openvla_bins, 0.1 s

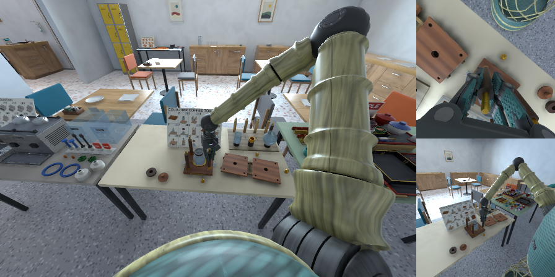R 7 101 806, 0 76 65, -96 18 -21, 20. Base. Head -27 41. Camera 771, 0 -76 -66

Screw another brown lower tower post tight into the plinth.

128 128 130 128 128 128 1 128 128 128 128 128
